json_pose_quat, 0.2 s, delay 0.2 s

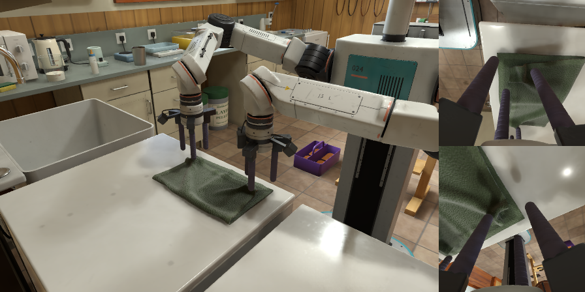R 565 -362 45, 1 0 -100, 28 -96 0, 69. L 561 -114 45, 0 0 -100, 96 28 0, 67. Camera 1100 282 488, -63 -63 -46, -70 72 -2
{"right": {"position": [0.565, -0.362, 0.045], "rotation": [0.002, -0.990, -0.140, -0.003], "gripper": 0.069}, "left": {"position": [0.561, -0.114, 0.045], "rotation": [0.000, -0.602, -0.799, -0.002], "gripper": 0.067}}

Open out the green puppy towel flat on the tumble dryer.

{"right": {"position": [0.564, -0.361, 0.104], "rotation": [0.001, -0.990, -0.140, -0.002], "gripper": 0.072}, "left": {"position": [0.560, -0.114, 0.105], "rotation": [0.002, -0.601, -0.799, -0.001], "gripper": 0.072}}
